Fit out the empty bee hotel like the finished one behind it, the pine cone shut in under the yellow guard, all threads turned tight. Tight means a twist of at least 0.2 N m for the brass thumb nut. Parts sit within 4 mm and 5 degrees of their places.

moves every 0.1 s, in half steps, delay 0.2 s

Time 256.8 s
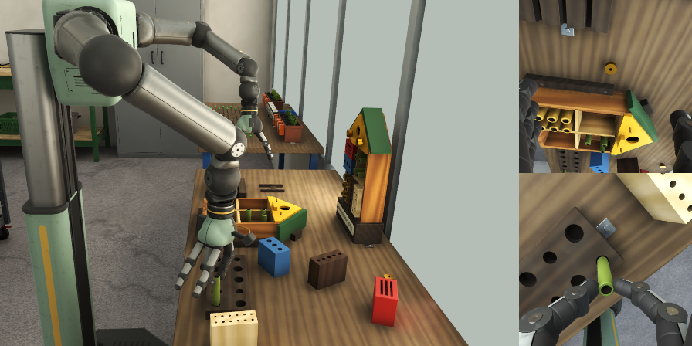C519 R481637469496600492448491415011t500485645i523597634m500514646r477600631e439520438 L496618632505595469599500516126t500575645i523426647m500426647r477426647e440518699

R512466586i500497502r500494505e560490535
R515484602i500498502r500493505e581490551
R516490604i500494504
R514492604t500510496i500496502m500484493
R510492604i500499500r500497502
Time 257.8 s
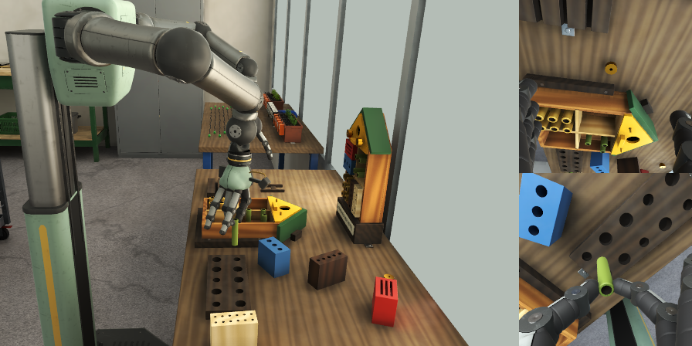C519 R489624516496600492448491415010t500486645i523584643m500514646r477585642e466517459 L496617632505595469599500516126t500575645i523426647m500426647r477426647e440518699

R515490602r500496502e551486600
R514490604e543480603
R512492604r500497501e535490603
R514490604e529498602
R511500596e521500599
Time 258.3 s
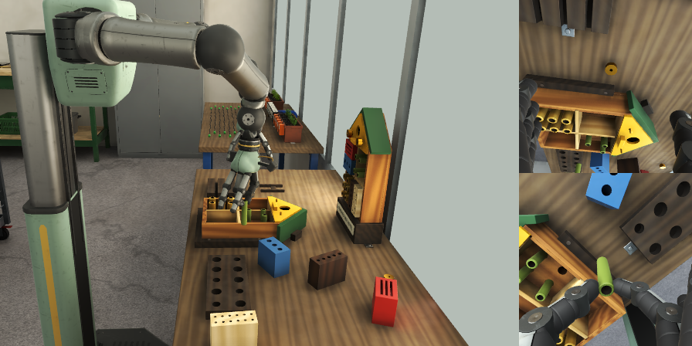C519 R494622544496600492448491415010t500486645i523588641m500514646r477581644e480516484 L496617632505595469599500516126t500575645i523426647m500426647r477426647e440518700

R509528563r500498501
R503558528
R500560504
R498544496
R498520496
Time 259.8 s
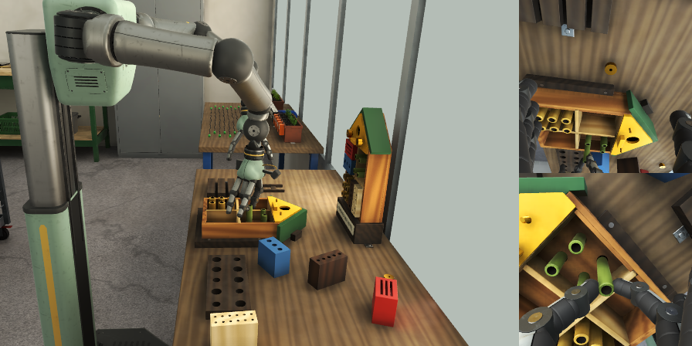C519 R497635562496600492448491415010t500486645i523588641m500514646r477577645e484523507 L496618632505595469599500516126t500575645i523426647m500426647r477426647e440518700

R498510498
R498510498
R498508498
R498508498
R498510498
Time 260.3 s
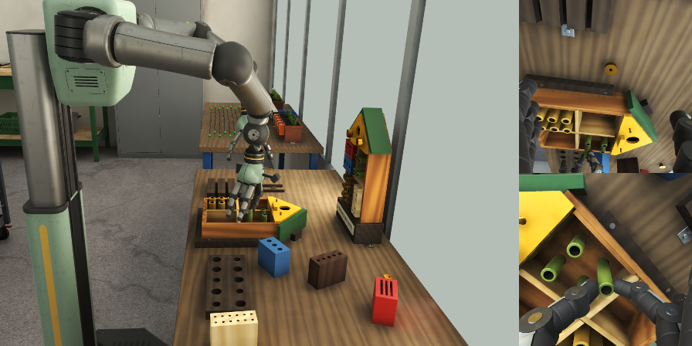C519 R497638562496600492448491415010t500486645i523588641m500514646r477577645e484525507 L496618632505595469599500516126t500575645i523426647m500426647r477426647e440518699

R498510498
R498508498
R498508498
R498508498
R498508498
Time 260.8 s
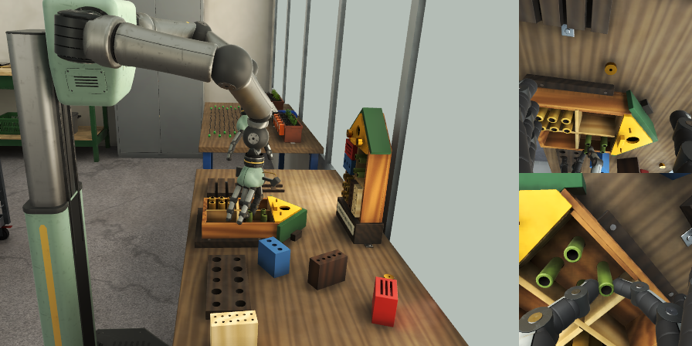C519 R497641562496600492448491415010t500486645i523588641m500514646r477577645e484527508 L496618632505595469599500516126t500575645i523426647m500426647r477426647e440518699

R498506498
hold
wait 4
R496500496
hold
hold
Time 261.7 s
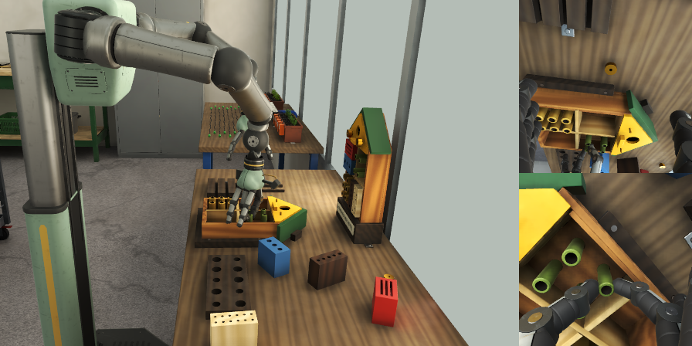C519 R497643562496600492448491415010t500486645i523588641m500514646r477577645e484528508 L496618632505595469599500516126t500575645i523426647m500426647r477426647e440518699

hold
Rt500505498m500492497
Rt500499500m500499500
Rm500501500
hold
Rt500499500m500501500
hold
R496498498t500495500m500504500
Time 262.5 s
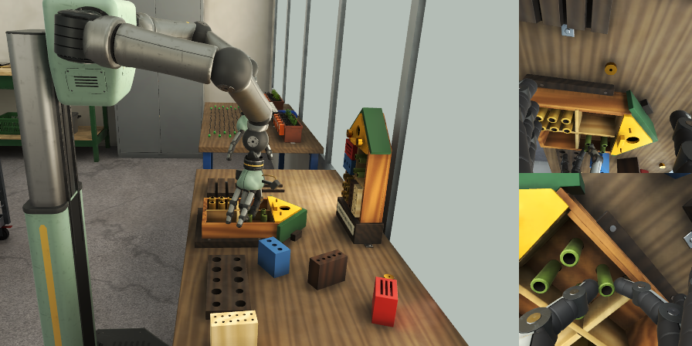C519 R497643562496600492448491415014t500484645i523588641m500516647r477577645e484528508 L496618632505595469599500516126t500575645i523426647m500426647r477426647e440518699

R496496498
R498484498i500503498m500502500r500506497
R498472498i500509494m500501500r500514492
R498468498r500516491
R498474498i500505496r500516490
R498484498i500504497r500512492
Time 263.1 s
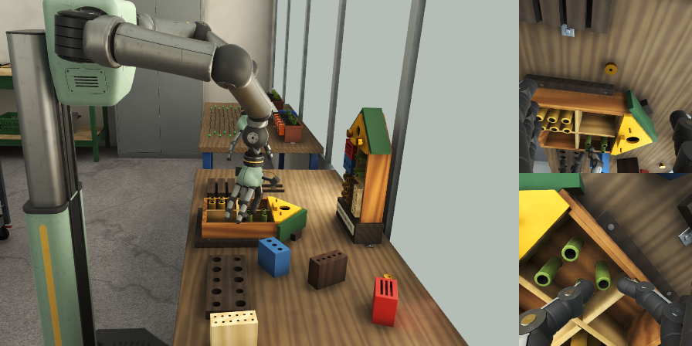C519 R497639561496600492448491415022t500479645i523592638m500519647r477586641e484526507 L496618632505595469599500516126t500575645i523426647m500426647r477426647e440518699

Ri500504497r500508493
hold
Ri500504496r500504496
R498494498502502500500t500498500i500504496m500501500r500504496
R498474496502506500500t500495500m500505500r500504496
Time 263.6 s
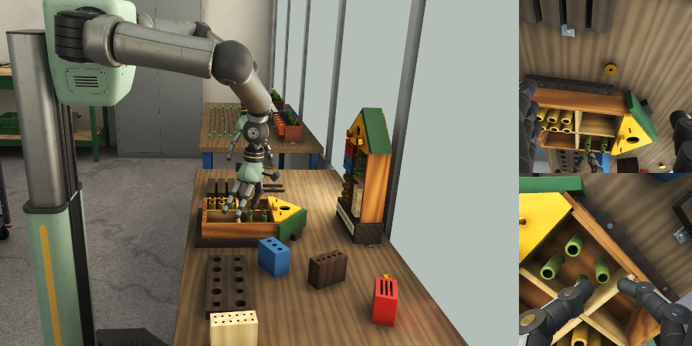C519 R497636561496600492448491415022t500479645i523597634m500519647r477598633e484524506 L496618632505595469599500516126t500575645i523426647m500426647r477426647e440518699

R497456488500510500500t500492500i500506495m500508500
R497462451500514498500t500489500m500511500
R496480409502518498500t500488500m500512500
R496492389502520500500t500488500m500512500e479484401
R495498383502520500500t500488500m500512500r500504496
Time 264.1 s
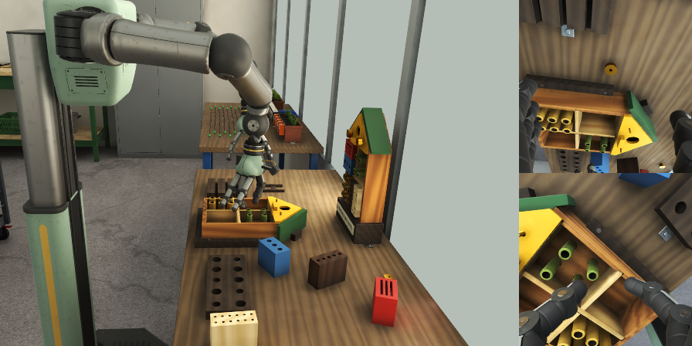C519 R497630555496600493440492420040t500471645i523601631m500528647r477598633e484520500 L496618633505595469599500516126t500575645i523426647m500426647r477426647e440518699

R495498385502520500500t500487500m500512500
R497498387500520498500t500487500m500512500
R496498389500518498500t500487500m500512500
R496498389500518498500t500487500m500512500r500504496
R497500387500520500500t500487500m500511500e448490426
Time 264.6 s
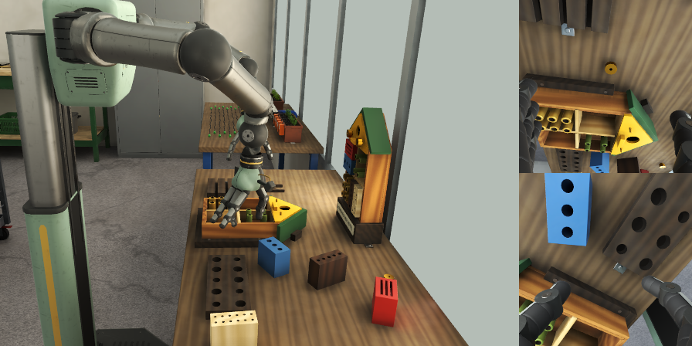C519 R496629524496600495426494432075t500454645i523602629m500546647r477597634e474518472 L496617632505595469599500516126t500575645i523426647m500426647r477426647e440518700

R497500387502520500500t500487499m500511499
R496498389502520498500
R497498387500520498500t500494500r500504497
R496498389500520498500t500498500
R496498389500520498500e445498456
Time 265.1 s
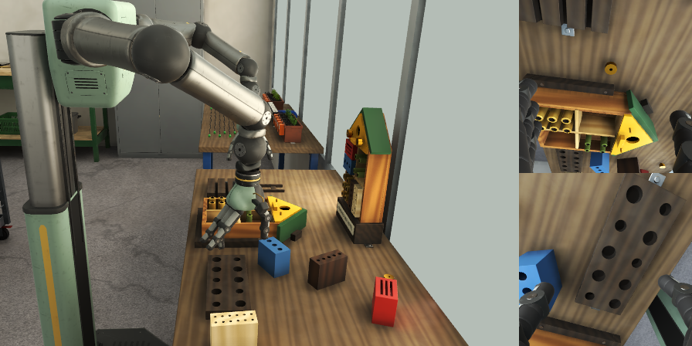C519 R495629494496600498415496447106t500437645i523602629m500561647r477597634e457516450 L496617632505595469599500516126t500575645i523426647m500426647r477426647e440519700

R496498391500518498500r500504496e450494464
R496498389500518498500e449502468
R496498389498520498500r500504497e451510472
R494500391498520498500r500503498
R496504395500520498500r500504497
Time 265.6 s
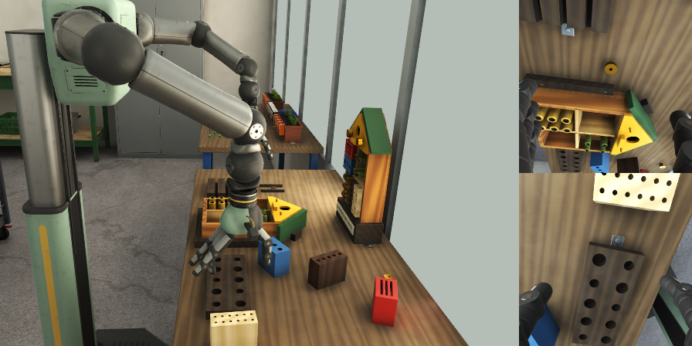C519 R494629463497600499407497463108t500436645i523602629m500562646r477599632e440516438 L496617632505595469599500516126t500575645i523426647m500426647r477426647e440518699

R497510403500520498500r500501499
R497526441500516498500
R496538477500512500500
R500526500498506500500
R500508504
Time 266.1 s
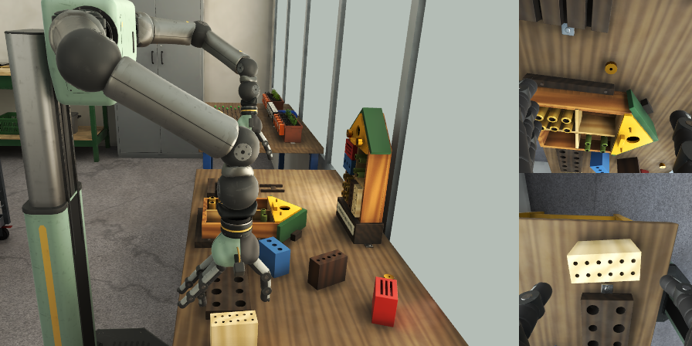C519 R493634440498600500402498480108t500436645i523602629m500562646r477602629e432518434 L496617632505595469599500516126t500575645i523426647m500426647r477426647e440518699

hold
hold
hold
hold
R500496504
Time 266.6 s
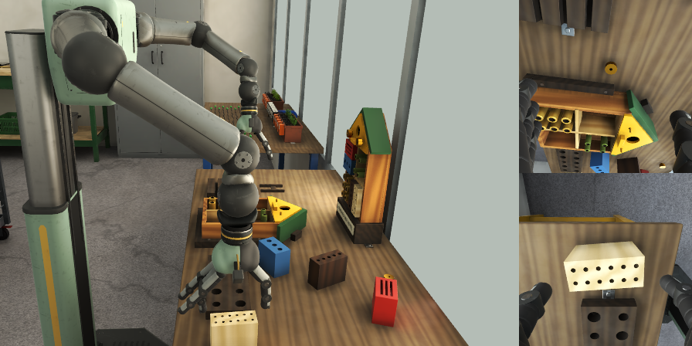C519 R493636440498600499402498481108t500436645i523602629m500562646r477602629e434519435 L496617632505595469599500516126t500575645i523426647m500426647r477426647e440518699

hold
hold
hold
R496516502
R496534504
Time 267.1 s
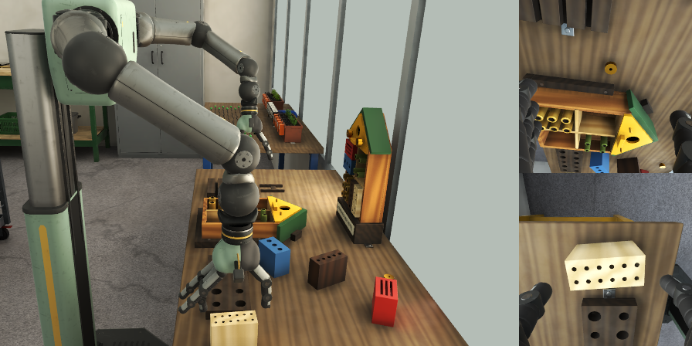C519 R494636441498600499402498481108t500436645i523602629m500562646r477602629e434519435 L496617632505595469599500516126t500575645i523426647m500426647r477426647e440518699

R496540504
R498534502
R498520502
hold
hold
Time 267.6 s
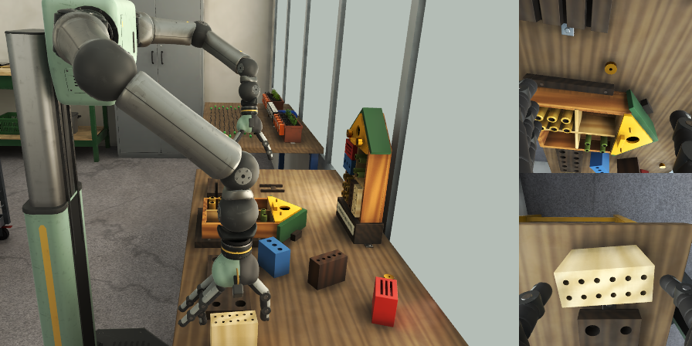C519 R493645441498600499402498481108t500436645i523602629m500562646r477602629e437522437 L496618632505595469599500516126t500575645i523426647m500426647r477426647e440518699

hold
Rt500502500m500497500
Rt500505500m500494500
Rt500509500m500491500
Rt500511500m500489500
Rt500509500m500494500
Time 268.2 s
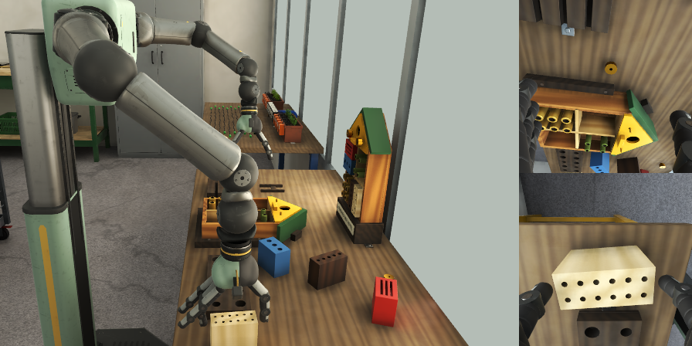C519 R493645441498600499402498481104t500438645i523602629m500560646r477602629e437523437 L496617632505595469599500516126t500575645i523426647m500426647r477426647e440518699

Rt500507500m500499500
Rt500503501i500499501m500485500r500498502
Rt500512501i500496503m500469498r500495504
Rt500521501i500493506m500457494r500494505
R500494500t500523500i500494505m500461494r500494505
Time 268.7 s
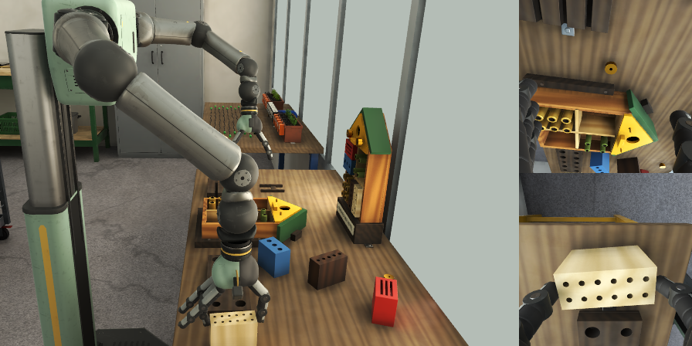C519 R493645441498600499402498481090t500446645i523602630m500554646r477602630e437523437 L496617632505595469599500516126t500575645i523426647m500426647r477426647e440518699

R500476500t500528498i500494505m500459492r500494505
R498452502500502500500t500529498i500494505m500460492r500494505
R497424506500502498500i500494504r500493505
R495404511500502498500t500527498r500496503
R490412537t500526499i500496502m500461493
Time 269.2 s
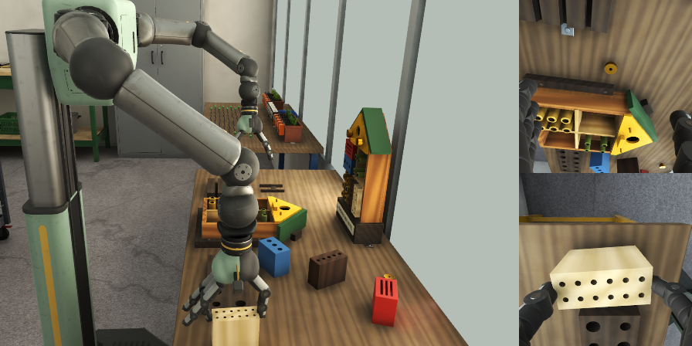C519 R493640441498600499402498482087t500444645i523594637m500549646r477594637e435521436 L496618632505595469599500516126t500575645i523426647m500426647r477426647e440518699

R486434569500502500500i500495503m500462493r500498501
R486460593500502498500t500525499i500494503m500463494r500499501
R484482603t500524499i500494503m500464494e519492506
R482492607m500465494r500498501e533492512
R480492604500502500500i500495502r500499501
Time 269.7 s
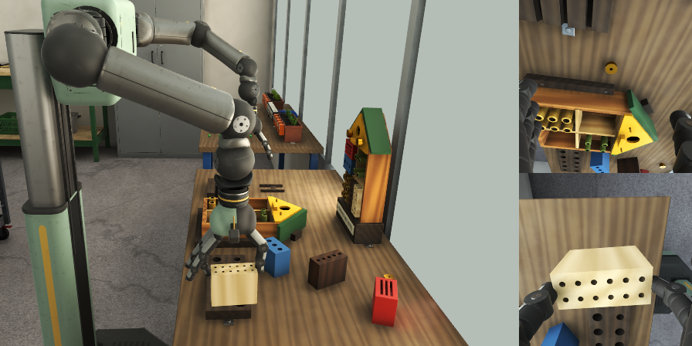C519 R491621453500600499401500484087t500444645i523586642m500549647r477588640e428516432 L496617632505595469599500516126t500575645i523426647m500426647r477426647e440518699

R478492606t500523500m500466495
R480490604502502498500i500496502r500499501
R480492606r500500499
R480492606t500526499m500463494r500501499
R482492607500500500500t500528499m500461493e573496548
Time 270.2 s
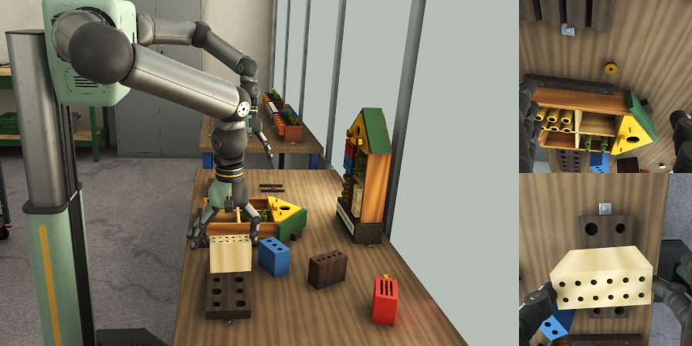C519 R487620482501600499401501485087t500444645i523579645m500549647r477588641e437515436 L496617632505595469599500516126t500575645i523426647m500426647r477426647e440518699

R482492605500502498500t500529498m500460492e574494557
R480492604
R480492606
R480490606502502500500t500527499
R480492604
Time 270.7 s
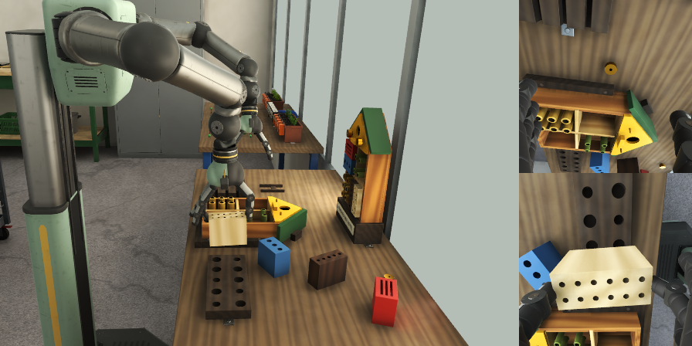C519 R483618510503600499401503486087t500444645i523577645m500549646r477584643e455515448 L496618632505595469599500516126t500575645i523426647m500426647r477426647e440518699

R480492604500502498500e566500590
R480492604t500529498e563494600
R480492606e560482611
R481494600502502498500e546484606
R482512587
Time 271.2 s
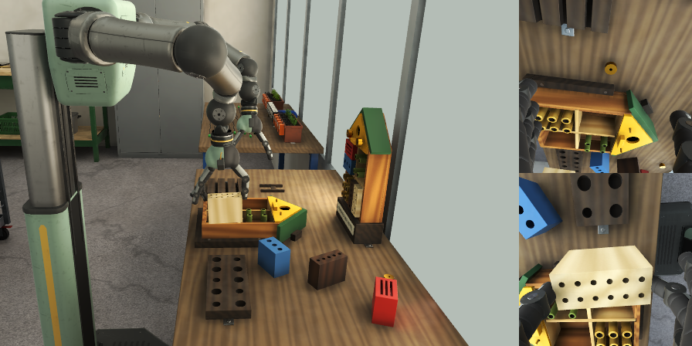C519 R479617539504600500401504487087t500444645i523577645m500549646r477584643e474516472 L496618632505595469599500516126t500575645i523426647m500426647r477426647e440518699

R486530569
R492540535
R497538510
R498524496500500498500
hold
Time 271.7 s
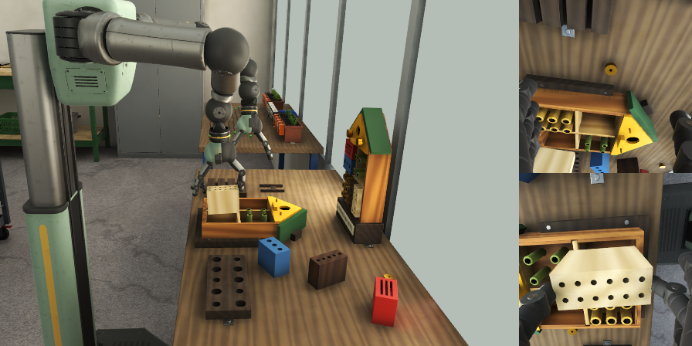C519 R475622560504600500401504488087t500444645i523577645m500549646r477584643e482518494 L496618633505595469599500516126t500575645i523426647m500426647r477426647e440518699

hold
hold
hold
hold
R498498496
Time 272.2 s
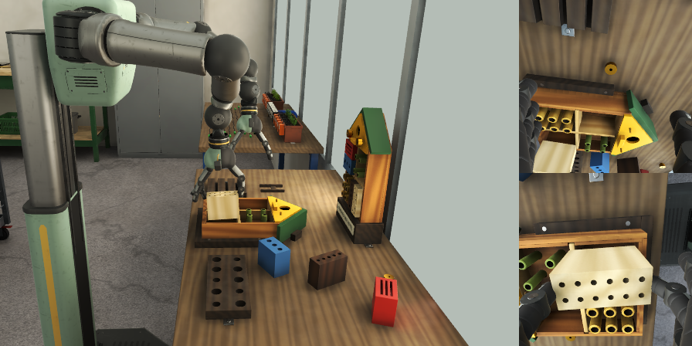C519 R475625560505600500401505488087t500444645i523577645m500549646r477584643e482521494 L496618632505595469599500516126t500575645i523426647m500426647r477426647e440518699

hold
hold
hold
R496500498500502500500
R494504497
R494508497
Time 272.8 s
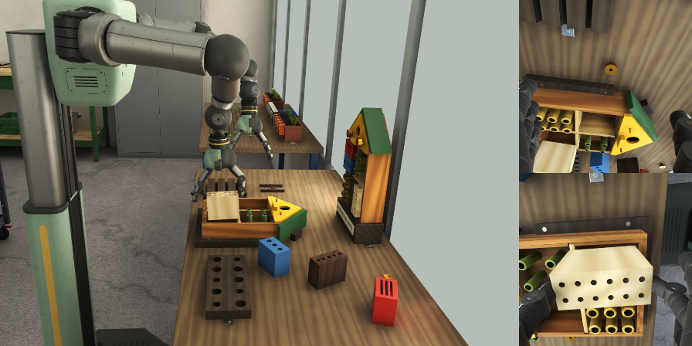C519 R476625559505600500401505488087t500444645i523577645m500549646r477584643e482521494 L496618632505595469599500516126t500575645i523426647m500426647r477426647e440518699

R494508497
R492506497
R492502497500500502500
R498502498499500506500
R504504500499500510500t500528499
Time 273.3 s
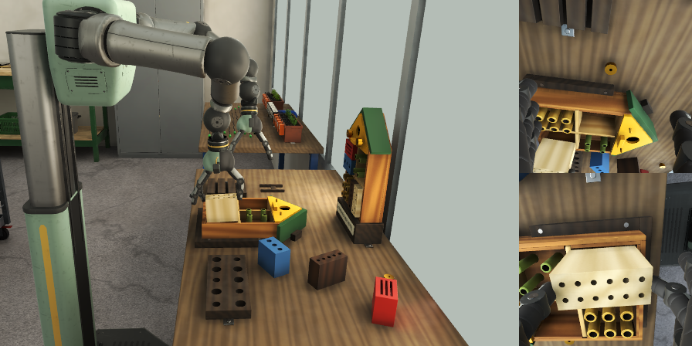C519 R475628559505600500401505489087t500444645i523577645m500549646r477584643e482522494 L496618632505595469599500516126t500575645i523426647m500426647r477426647e440518699

R504506498499500510500
R502508498
R500510496
R498510496
R498508498
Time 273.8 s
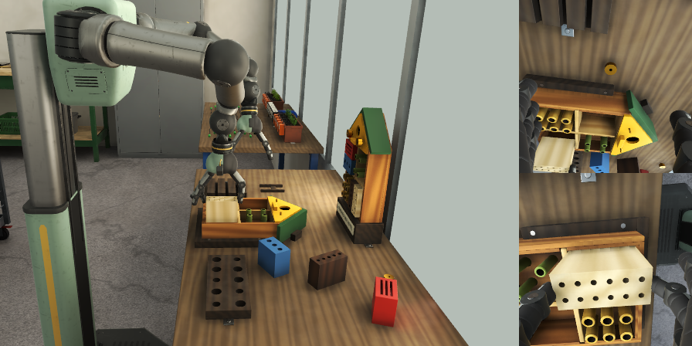C519 R475630559498600499401498489087t500444645i523577645m500549646r477584643e482523494 L496618632505595469599500516126t500575645i523426647m500426647r477426647e440518699

R498508498
R498510498
R498510498
R498508500
R498508498
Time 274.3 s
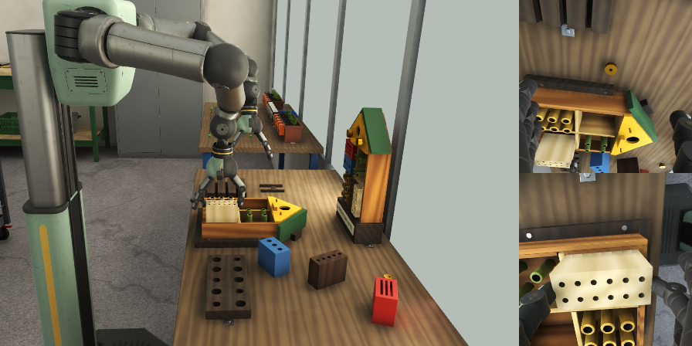C519 R475633559499600499401498489087t500444645i523577645m500549646r477584643e482525494 L496618632505595469599500516126t500575645i523426647m500426647r477426647e440518699

R498510498
R498510498
R498510498
R498508498
R498508498
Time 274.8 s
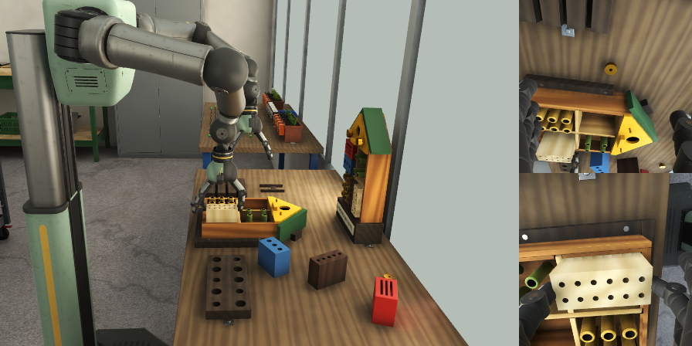C519 R475636559499600499401499489087t500444645i523577645m500549646r477584643e482528495 L496618632505595469599500516126t500575645i523426647m500426647r477426647e440518699

R498510498
R498510498
R498510498
R498510498
R498510498
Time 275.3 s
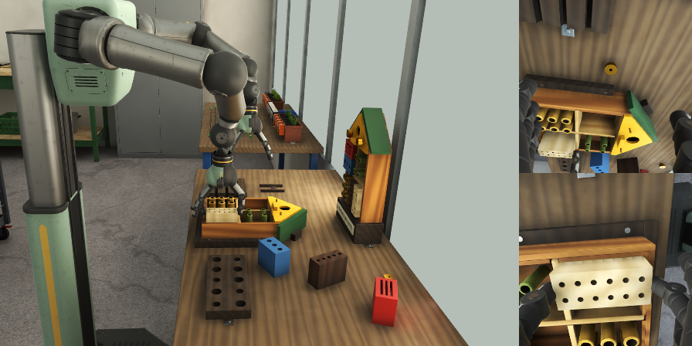C519 R475639559499600499401499489087t500444645i523577645m500549646r477584643e481529495 L496618632505595469599500516126t500575645i523426647m500426647r477426647e440518699

R498508498e501500506
R498508498
R498504498
R496502498
hold
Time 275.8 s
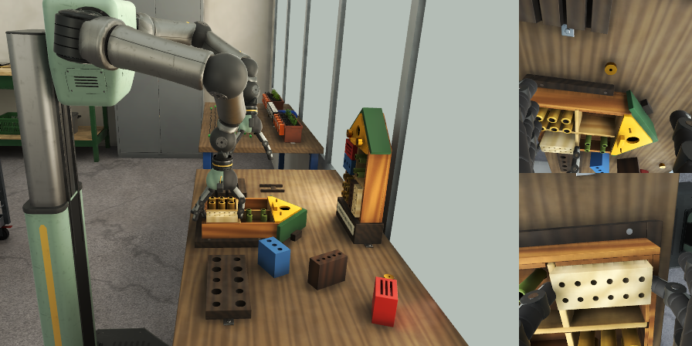C519 R475642559499600499401499489087t500444645i523577645m500549646r477584643e482531496 L496618632505595469599500516126t500575645i523426647m500426647r477426647e440518699

hold
Rt500523500m500468496
R498498498500498500500t500509501m500487500r500501499
Rt500499500m500500501r500501500
Rm500501500
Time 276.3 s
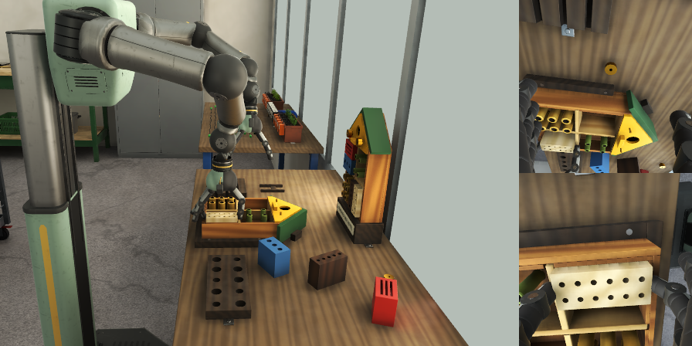C519 R475642559499600499401498489087t500444645i523577645m500549647r477584643e481531496 L496618632505595469599500516126t500575645i523426647m500426647r477426647e440518699

Rr500502499
Rt500499500m500500499
Rt500497501i500505498m500503500r500503498
R498496498t500496501m500504500r500503498
R498484498
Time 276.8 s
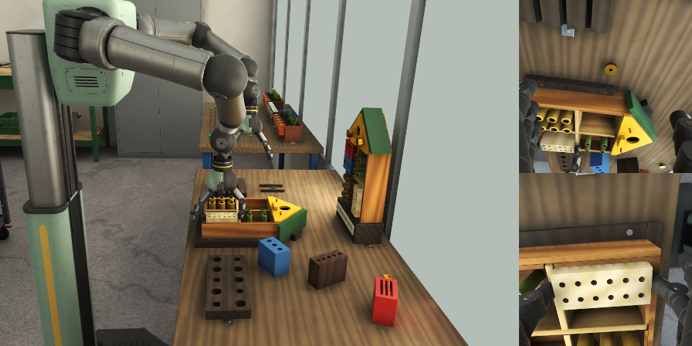C519 R475642559498600499401498488093t500441645i523578645m500552646r477585643e481531496 L496618632505595469599500516126t500575645i523426647m500426647r477426647e440518699

R498470500500502500500t500499500i500507496m500503500r500507495
R498452500i500512493m500504500r500509494
R498444500i500516489r500514490
R498452500i500513490
R498468498t500501500i500508493r500506496
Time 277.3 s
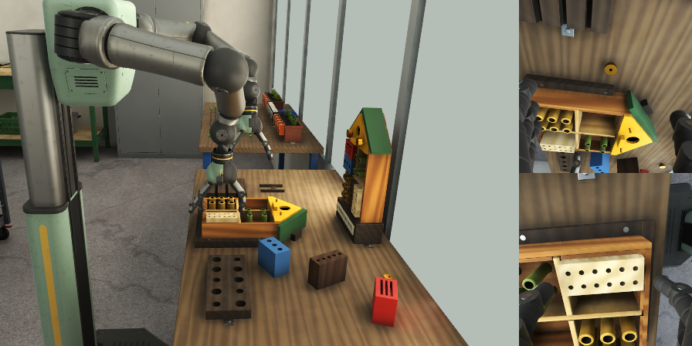C519 R475635559499600499401499489101t500438645i523590639m500557647r477589640e482527495 L496618632505595469599500516126t500575645i523426647m500426647r477426647e440518699

R498484498i500508493r500504496
Rt500502499r500505496
Ri500507494
Ri500504496
B501499501
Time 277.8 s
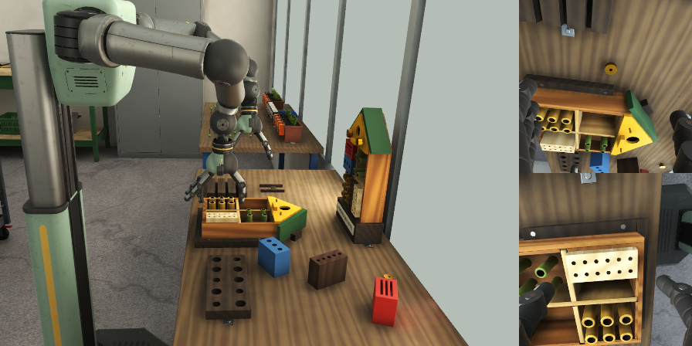C519 R475629559498600499401498489101t500439645i523600632m500558647r477601631e482523494 L496618632505595469599500516126t500575645i523426647m500426647r477426647e440518699

Ri500501499 B505495507
B514486520
B525476534
R505502494 B534468546
B540463553
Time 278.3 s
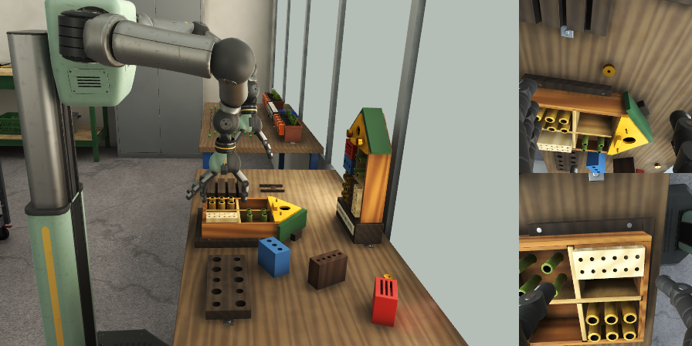C519 R479629560499600499401499485100t500440645i523603628m500558647r477603629e487523494 L496617634507595469598500520126t500575645i523426647m500426647r477426647e440518699

B544459558
B545459560
B542462557
B536467549
B528474538
